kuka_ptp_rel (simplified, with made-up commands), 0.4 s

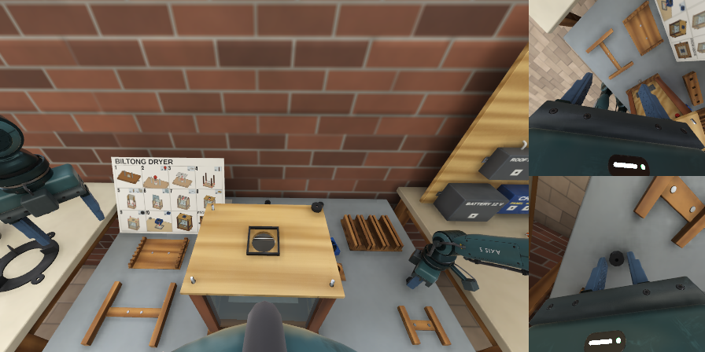R joints 66 55 -120 62 -77 40 -40, 416 -479 26, 0 0 -100, -69 72 1, 36. L joints 77 82 -72 114 90 -96 73, 376 390 361, 0 0 -100, 64 -77 0, 82. Torso joints 494. Base. Head 0 40. Camera 114 0 712, 77 0 -64, 0 -100 0

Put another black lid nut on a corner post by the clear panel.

R: PTP_REL {A1 -2.49, A2 -1.86, A3 0.93, A4 -3.30, A5 1.71, A6 -0.84, A7 -1.91}
L: PTP_REL {A1 0.01, A2 -0.07, A3 0.00, A4 -0.04, A5 -0.01, A6 -0.04, A7 0.03}
